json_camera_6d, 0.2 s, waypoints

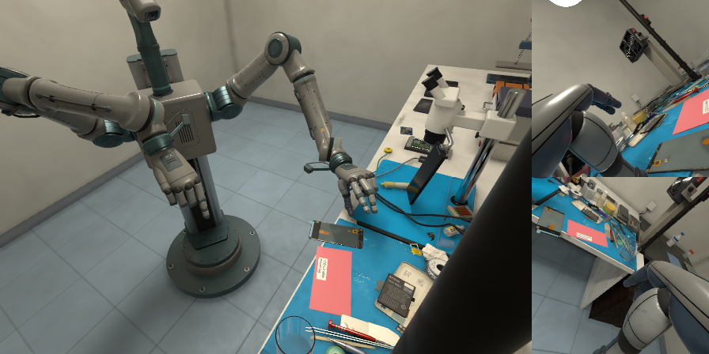R -167 58 625, 7 77 63, 64 45 -62, 65, tips 15 -10 122, 16 103 119, 6 37 87, -9 31 79, -18 32 71. L 238 85 680, 24 96 -16, -12 19 97, 93, tips 15 7 122, 24 -101 120, 7 -101 123, -9 -32 78, -19 -32 71. Camera 582, -7 -77 -63
{"right": {"position": [-0.167, 0.058, 0.625], "rotation": [0.765, -0.449, 0.462, 0.640, 0.449, -0.623], "gripper": 0.065, "thumb": [0.015, -0.010, 0.122], "index": [0.016, 0.103, 0.119], "middle": [0.006, 0.037, 0.087], "ring": [-0.009, 0.031, 0.079], "little": [-0.018, 0.032, 0.071]}, "left": {"position": [0.238, 0.085, 0.680], "rotation": [-0.965, 0.213, -0.156, -0.116, 0.191, 0.975], "gripper": 0.093, "thumb": [0.015, 0.007, 0.122], "index": [0.024, -0.101, 0.120], "middle": [0.007, -0.101, 0.123], "ring": [-0.009, -0.032, 0.078], "little": [-0.019, -0.032, 0.071]}}

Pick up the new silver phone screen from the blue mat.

{"right": {"position": [-0.167, 0.058, 0.625], "rotation": [0.765, -0.449, 0.462, 0.640, 0.449, -0.623], "gripper": 0.065, "thumb": [0.015, -0.010, 0.122], "index": [0.017, 0.103, 0.119], "middle": [0.006, 0.037, 0.087], "ring": [-0.009, 0.031, 0.079], "little": [-0.018, 0.032, 0.071]}, "left": {"position": [0.215, 0.074, 0.695], "rotation": [-0.976, 0.175, -0.132, -0.084, 0.256, 0.963], "gripper": 0.073, "thumb": [0.015, -0.004, 0.122], "index": [0.024, -0.091, 0.123], "middle": [0.007, -0.090, 0.123], "ring": [-0.009, -0.032, 0.078], "little": [-0.018, -0.033, 0.071]}}
